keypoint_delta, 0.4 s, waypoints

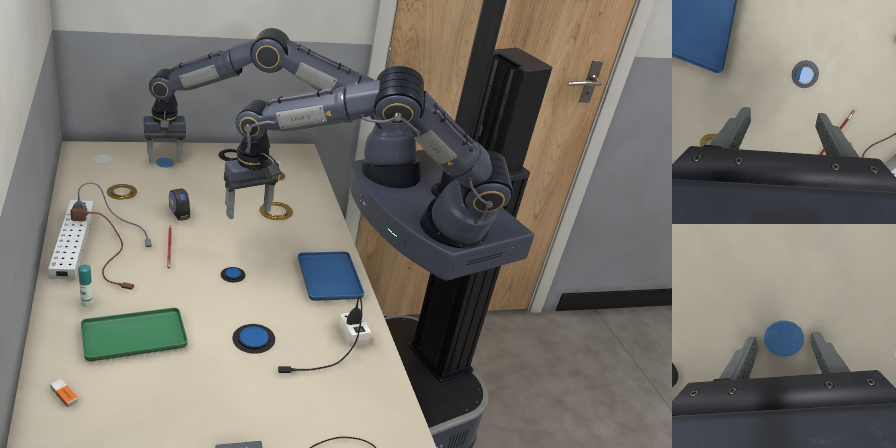R -358 1040 1834, 0 100 0, -96 0 -28, 66. L -85 901 1397, 0 100 0, -87 0 -49, 80. Base. Camera 1058, 7 55 83, 99 -13 0

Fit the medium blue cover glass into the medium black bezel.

R500506500499501500499501499 L501500499499500500499500501 B500499500
